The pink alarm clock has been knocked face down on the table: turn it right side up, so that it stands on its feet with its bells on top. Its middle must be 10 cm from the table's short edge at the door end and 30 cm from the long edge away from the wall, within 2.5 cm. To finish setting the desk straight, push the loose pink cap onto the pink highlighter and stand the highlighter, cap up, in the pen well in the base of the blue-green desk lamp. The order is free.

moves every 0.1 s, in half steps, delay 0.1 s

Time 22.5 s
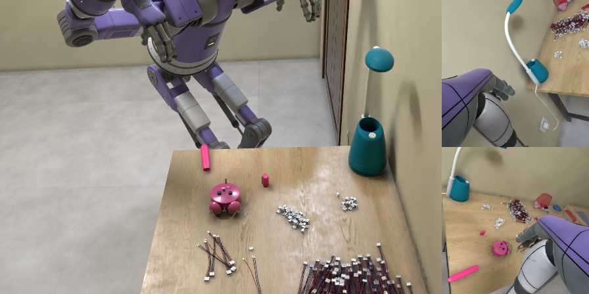C537 R451644546500600500566500425096t515488623i521606624m504606625r487607622e389646593 L541652602500600500434500575096t515512623i521394624m504394625r487393622e580624669

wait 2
Ri501500500r500489501
R500500500i502500500m501500500r500458494
Ri502500500m502500500r502437467
Rm502500500r503451448
Rr502480459
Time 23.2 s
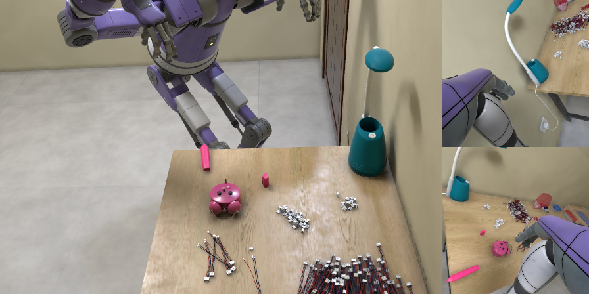C537 R451644546500600500566500425096t515488623i523605624m505606625r489549601e389646593 L541652602500600500434500575096t515512623i521394624m504394625r487393622e580624669

Rr501497480
Rr500499493
Rr500500495
R503504499500498500500
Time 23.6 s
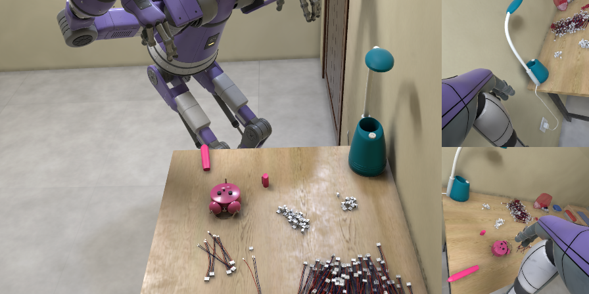C537 R451644546500600500566500425096t515488623i523606624m506606625r490539569e389646593 L541652602500600500434500575096t515512623i521394624m504394625r487393622e580624669

R508514495501492503500
R522534487502482505500
R535558481502470507500e514530473
R544584478502458507500e520550463
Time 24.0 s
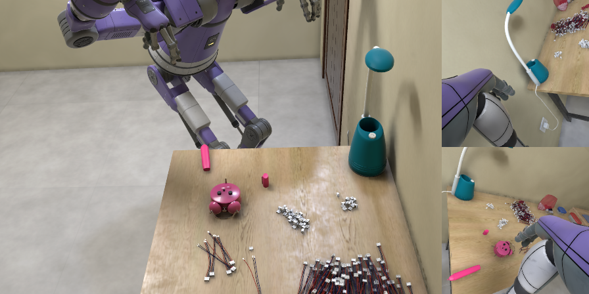C537 R454649544497600501573503432096t515488623i523606624m506606625r490540566e391649590 L541652602500600500434500575096t515512623i521394624m504394625r487393622e580624669

R550604478504450508500e524556462
R549618482502446505500
R546636489504444501500
R541638498503448497500e514584486
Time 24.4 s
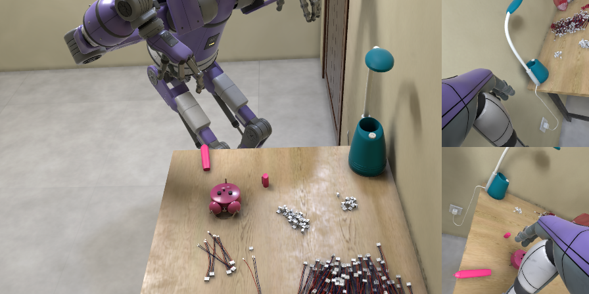C537 R464673540492600501593508464096t515488623i523606624m506606625r490540566e395662583 L541652602500600500434500575096t515512623i521394624m504394625r487393622e580624669

R533638508503452492500e510588497
R522626514501458490500e500578511
R513614517500466489500e498568516
R507592517499474491500e495554519
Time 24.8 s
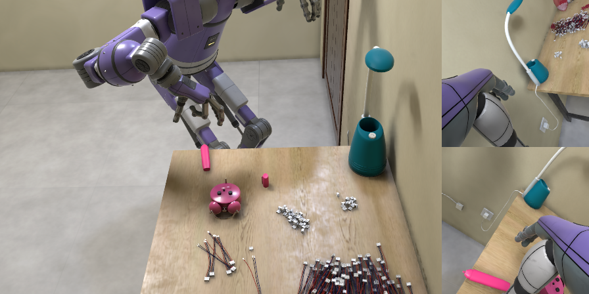C537 R471702542497600501600503498096t515488623i523606624m506606625r490540566e396679585 L541652602500600500434500575096t515512623i521394624m504394625r487393622e580624669

R503568516500482494500e496538516
R502540511499490496500e495524513
R500516506e497512508
R499504502500498500500
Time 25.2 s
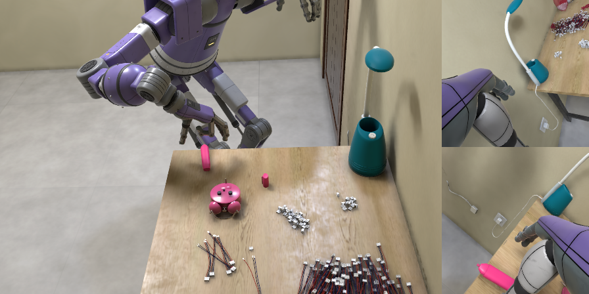C537 R472715545502600500600498510096t515488623i523606624m506606625r490540566e395685587 L541652602500600500434500575096t515512623i521394624m504394625r487393622e580624669

R500500500
hold
Rt500501500i500497501m500499500
R499504502t500506501i500490501m500493500
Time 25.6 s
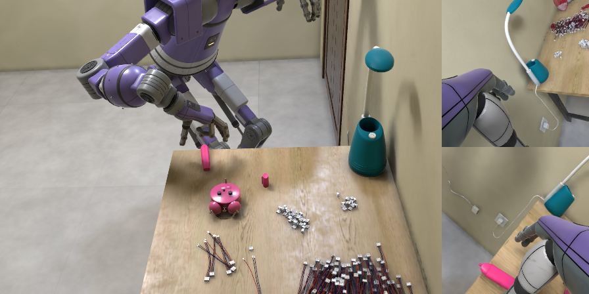C537 R472715545502600500599498510096t515488623i523605624m506606625r490540566e395685587 L541652602500600500434500575096t515512623i521394624m504394625r487393622e580624669

R501508503t500512501i500486501m500488500
R500518506t500514501i501488500m500488500
R499526508t500512500i501489500m500488500
R499532508t500511500i500489500m500488500
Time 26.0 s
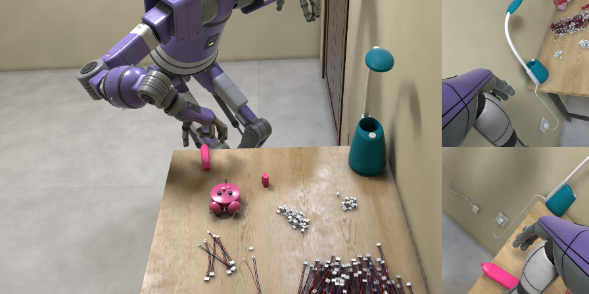C537 R472718546502600500599498510075t515502625i524590626m506593625r490540566e395688589 L541652602500600500434500575096t515512623i521394624m504394625r487393622e580624669

R500534506t500513500i500489500m500488500
R500532506t500511500i500496500m500489500
R501524503t500504500i500495500m500495500
R502516501t500503500m500496500
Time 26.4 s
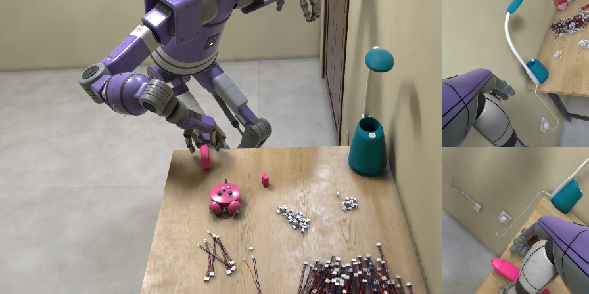C537 R472725547502600500599498510048t515515624i524579626m506579625r490540566e395691590 L541652602500600500434500575096t515512623i521394624m504394625r487393622e580624669

R500510500t500502500r500500499
Rt501511499i499494499m500494499r500500497
R500506500t501518497i499491499m500491498
R500506500t500501500i500501500m500501500r500500501
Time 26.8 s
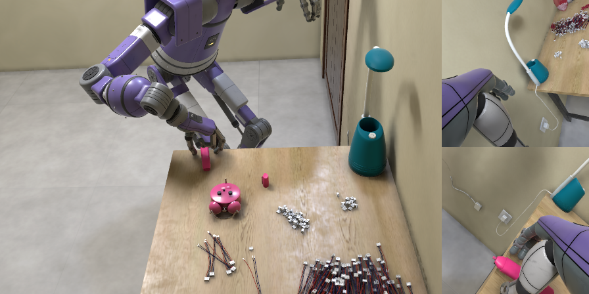C537 R472726547502600500599498510038t515520624i523573625m506574625r490540564e395691591 L541652602500600500434500575096t515512623i521394624m504394625r487393622e580624669

Rt499494501
Rt499489501
Rt499489501
Rt499495501i500499500m500499500
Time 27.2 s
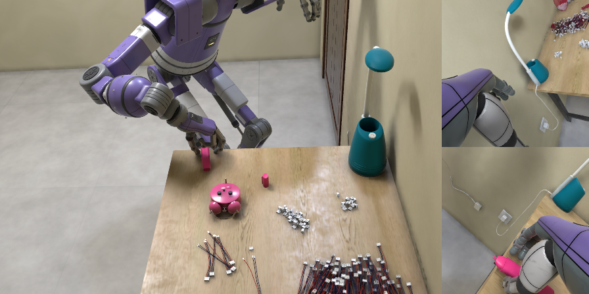C537 R472726547502600500599498510039t515521624i523575625m506576625r490540566e395692591 L541652602500600500434500575096t515512623i521394624m504394625r487393622e580624669

Rt500503501i500495500m500495500
R498502499
Rt500504500i500495500m500495500
Rt500505500i500495500m500495500
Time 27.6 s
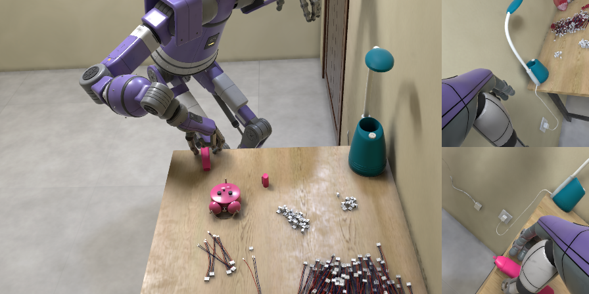C537 R472726547501600500599499510034t515521625i523571625m506571625r490540566e395691590 L541652602500600500434500575096t515512623i521394624m504394625r487393622e580624669

Rt500506500i500495500m500495500
Ri500495500m500495500
Rt500507499i500495500m500495500
Rt500507499i500495500m500495500
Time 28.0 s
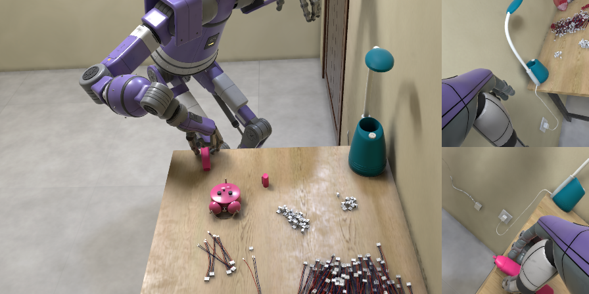C537 R472726547501600500599499510025t515525625i523564625m506565625r490540566e395691590 L541652602500600500434500575096t515512623i521394624m504394625r487393622e580624669

Rt500507499i500495500m500495500
Rt500502500i500499500m501500500
Rt500506499i500498499m500499499r500500499
Rt501511497i499496498m500497498r500500497
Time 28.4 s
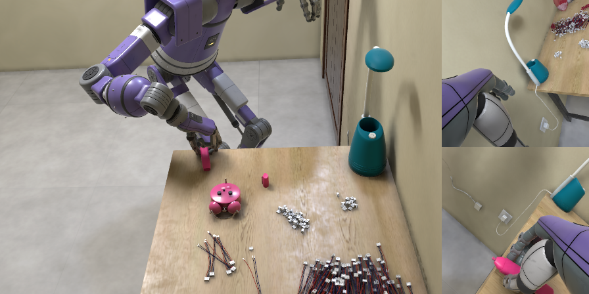C537 R472726547502600500599498510021t515526625i524562626m507563626r490540566e395691590 L541652602500600500434500575096t515512623i521394624m504394625r487393622e580624669

hold
Ri499495499m500495499r500500497
Rr500500497
hold
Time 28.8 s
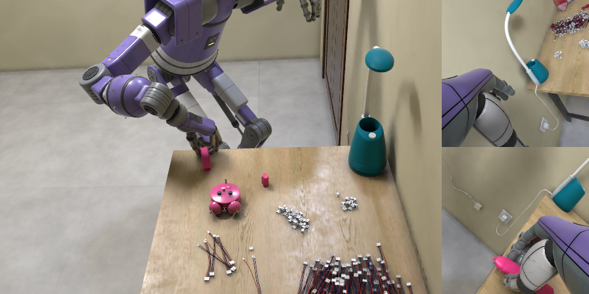C537 R472726547502600500599498510019t515528624i523562626m507562625r490540562e395691591 L541652602500600500434500575096t515512623i521394624m504394625r487393622e580624669

Rr500500497
R499502502
Rr500501497
hold
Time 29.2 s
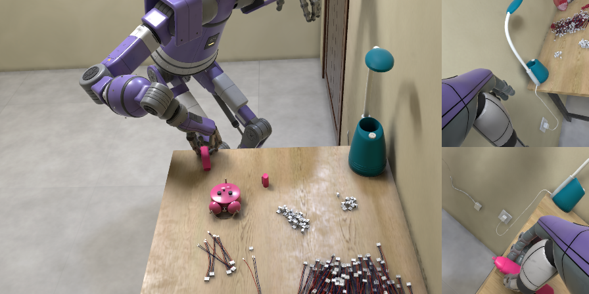C537 R472726547502600500599498510019t515528624i523562626m507562626r490540559e395692591 L541652602500600500434500575096t515512623i521394624m504394625r487393622e580624669

R500498500
R500492500r500501498
R501482498503504497500
R503476497506508494500
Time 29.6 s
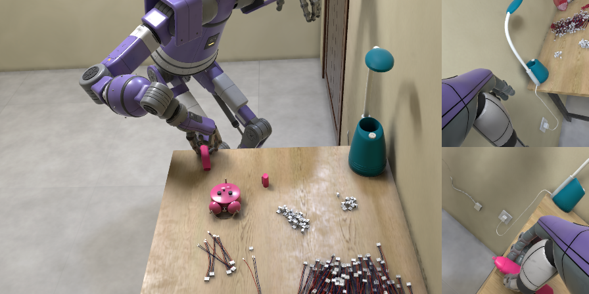C537 R472725547502600501599498510019t515528624i523562626m507562626r490542556e395691590 L541652602500600500434500575096t515512623i521394624m504394625r487393622e580624669

R504474495513512488500
R505478493516518485500
R505482491519520481500
R507486492520522480500
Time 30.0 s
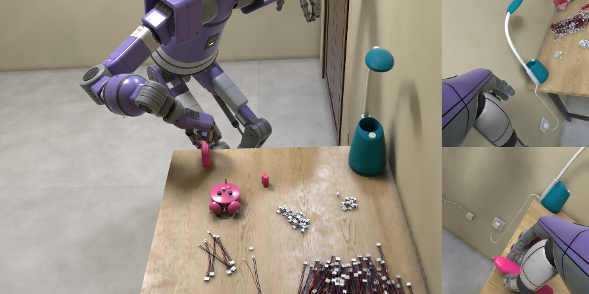C537 R473720546512599510599488498019t515528624i523562626m507562626r490542556e395694591 L541652602500600500434500575096t515512623i521394624m504394625r487393622e580624669

R507486492520524480500
R505488493520522480500
R505488493520522480500
R506488494520522480500
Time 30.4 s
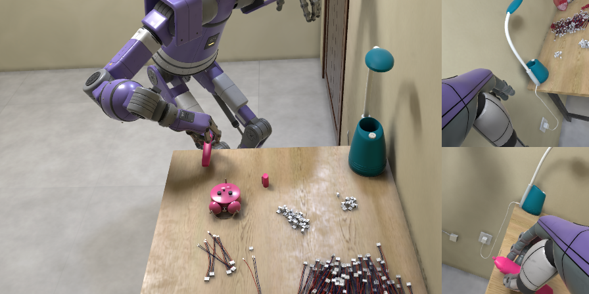C537 R475717545530593522594475479019t515528624i523562626m507562626r490542556e396699594 L541652602500600500434500575096t515512623i521394624m504394625r487393622e580624669

R507488492523524478500
R506488494523522478500
R506488494520522480500
R506490494520522480500
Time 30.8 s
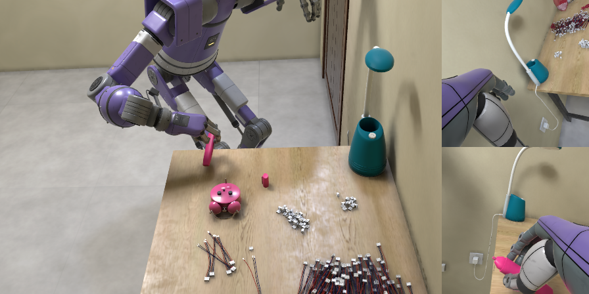C537 R477713544548582530584466458019t515528624i523562626m507562626r490542556e397705598 L541652602500600500434500575096t515512623i521394624m504394625r487393622e580624669

R506492494520524480500
R506494494522524480500
R506494496523522478500m499495497r500501500
R508496496521522478500
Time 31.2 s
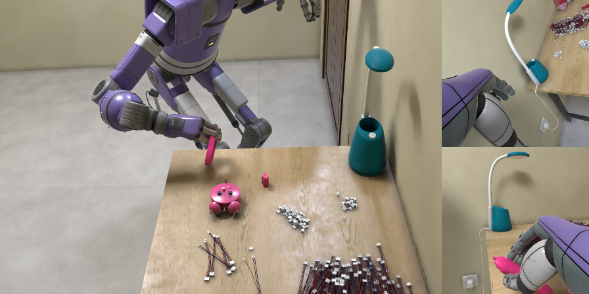C537 R479711543565569532570463439019t515528624i523562626m507562626r490542556e398711604 L541652602500600500434500575096t515512623i521394624m504394625r487393622e580624669

R508498496520524480500
R508498495520524480500
R508498496521522478500
R508498496521522478500
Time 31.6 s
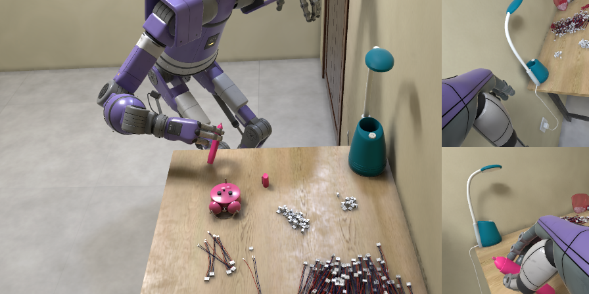C537 R482710542580552529551464422019t515528624i523562626m506562625r490543556e400717610 L541652602500600500434500575096t515512623i521394624m504394625r487393622e580624669

R508498496522524480500
R508498496522524480500e500514530
R509498499520522480500
R509500499520522480500
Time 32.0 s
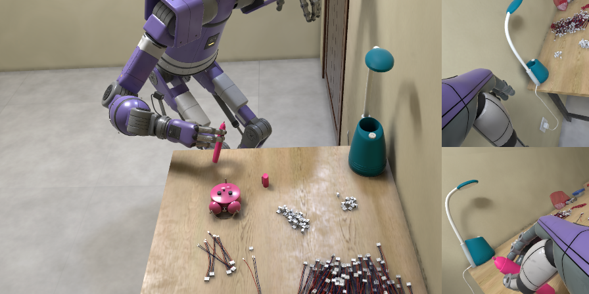C537 R484709541592534521531472409019t515528624i523562626m506562625r490543556e400721617 L541652602500600500434500575096t515512623i521394624m504394625r487393622e580624669

R508498496520522480500
R508498496521522478500
R510498497521524478500
R511498498522524480500
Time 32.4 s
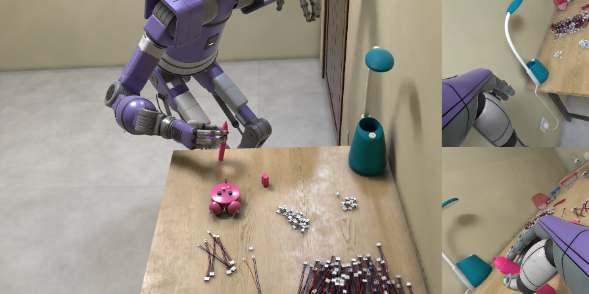C537 R486708539598516509511483402019t515528624i523562626m506562625r490543556e401724623 L541652602500600500434500575096t515512623i521394624m504394625r487393622e580624669

R509498499519520481500
R506498500517518483500
R506498500514514486500
R504498499510510491500
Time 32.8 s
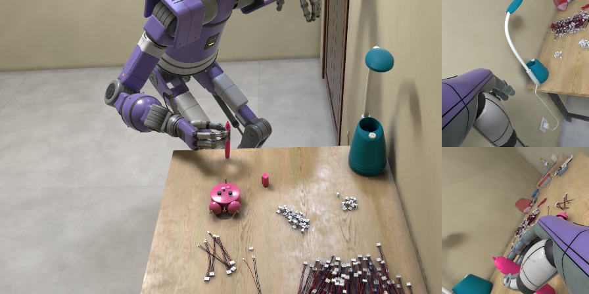C537 R488707539600503495495497400019t515528624i523562626m506562625r490543556e401725627 L541652602500600500434500575096t515512623i521394624m504394625r487393622e580624669

R503500499506506496500
hold
hold
R500502500
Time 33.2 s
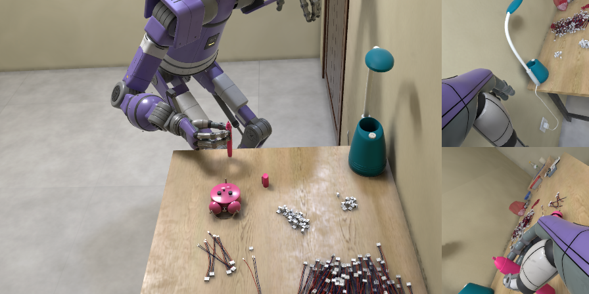C537 R488706538600500491491500400019t515528624i523562626m506562625r490543556e404727628 L541652602500600500434500575096t515512623i521394624m504394625r487393622e580624669

R500504500501500498500e492492497
R500508500e490490499
R500512500499500497500e492494499
R500512500e494496500
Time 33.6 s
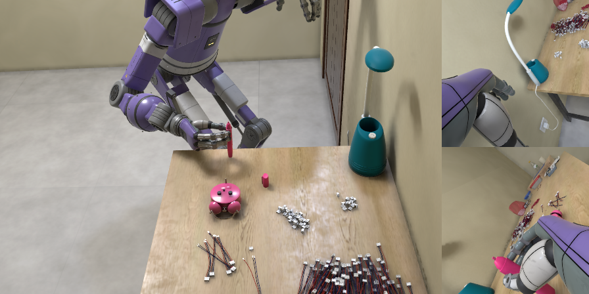C537 R488707538600499491491500400019t515528624i523562626m506562625r490543556e402725628 L541652602500600500434500575096t515512623i521394624m504394625r487393622e580624669

R498510499501500498500e496496501
R500506500
R500504500
R500502500
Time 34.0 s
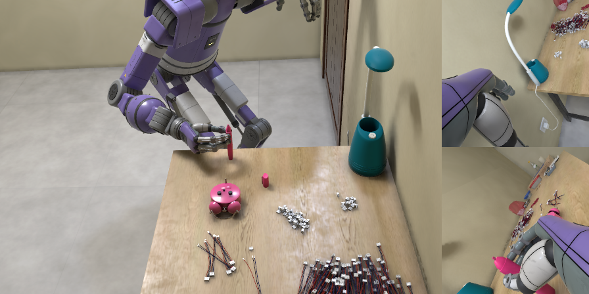C537 R488709538600498491491501400019t515528624i523562626m506562625r490543556e402725628 L541652602500600500434500575096t515512623i521394624m504394625r487393622e580624669

hold
Ri500494498m500496499
hold
Rt500507499i499495499m500497499
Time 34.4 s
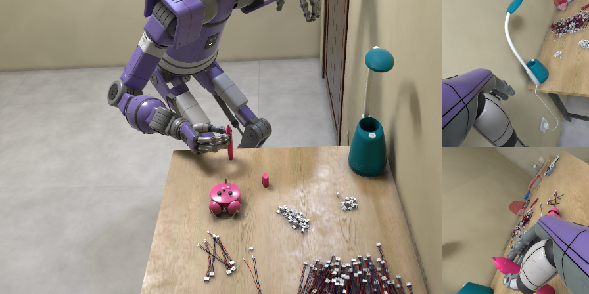C537 R488709538600498491491501400019t515528624i524562626m506562625r490543556e402725628 L541652602500600500434500575096t515512623i521394624m504394625r487393622e580624669

Rt500502500i499499500m500499500
Rt500499500i499501500m500500499
Ri500502500m500501500
Rt500499500i500502500m500502500
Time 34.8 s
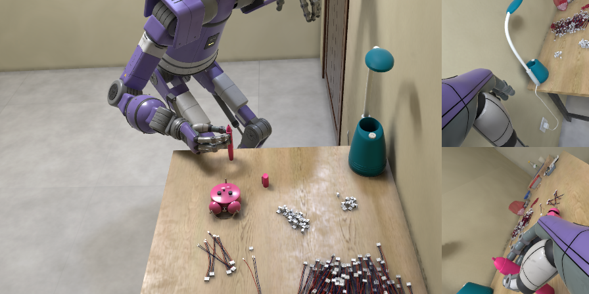C537 R488709538600498491491501400022t515526625i523563626m506563625r490543556e402725628 L541652602500600500434500575096t515512623i521394624m504394625r487393622e580624669

Rt500498500i500503500m500503500
Rt500495500i500507500m500506500r500499502
Rt500490500i500512500m500511500r500499505
Rt500494499r500497506
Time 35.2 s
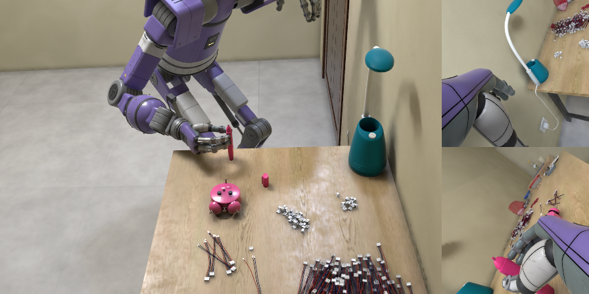C537 R488710538600498491491501400031t515522625i523568626m506568625r490542557e402725628 L541652602500600500434500575096t515512623i521394624m504394625r487393622e580624669

Rm500506500r500498506
Rr500499505
hold
Rr500500502
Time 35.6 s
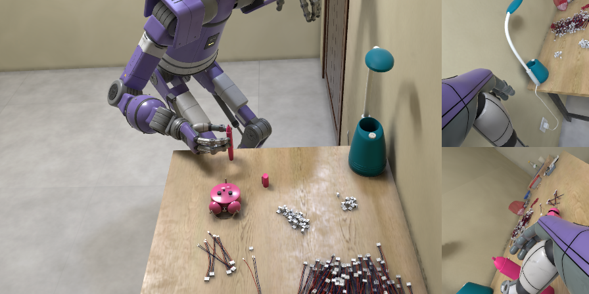C537 R488710538600498491491501400043t515518624i523576626m506576625r490540564e402725628 L541652602500600500434500575096t515512623i521394624m504394625r487393622e580624669

R494500500t500500501
R485498501
R475494499499500502500
R469492497500498506500
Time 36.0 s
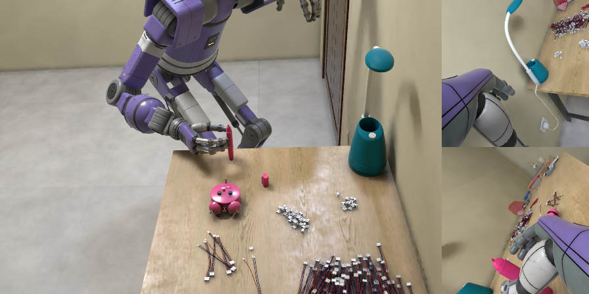C537 R486709538600498491491501400043t515518625i523576626m506576625r490540566e399723628 L541652602500600500434500575096t515512623i521394624m504394625r487393622e580624669

R469490491501498515500
R474488482500498523500
R481486476502498530500
R487488470502498535500
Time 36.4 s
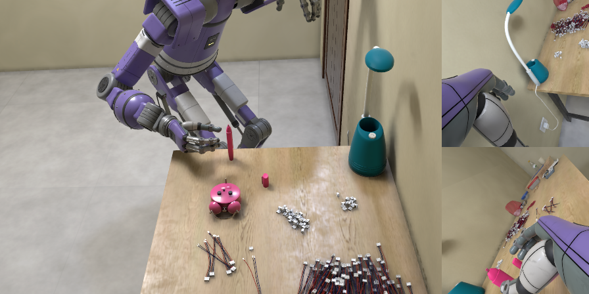C537 R480707536599511493493500400043t515518625i523576626m506576625r490540566e392715624 L541652602500600500434500575096t515512623i521394624m504394625r487393622e580624669

R497492467502498537500
R506496466502498535500
R518500466502498537500
R532504465502496537500
